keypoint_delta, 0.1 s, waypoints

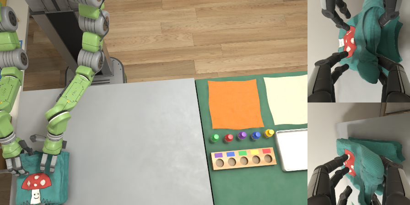R -546 1074 67, 17 74 -65, -8 66 74, 50, tips 19 -33 147, 18 33 146, -18 33 146, -18 -33 146. L -439 1071 80, -31 69 -65, -7 67 74, 51, tips 19 34 147, 18 -33 147, -18 -33 146, -18 34 147. Base. Camera 1179, 0 95 32, 100 0 0

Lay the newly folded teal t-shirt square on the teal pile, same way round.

R499498498501499498501504505t500499501i500500501m500500500r500500500 L500498498500505506501500498i500499500m500500500r500501500 B500499500
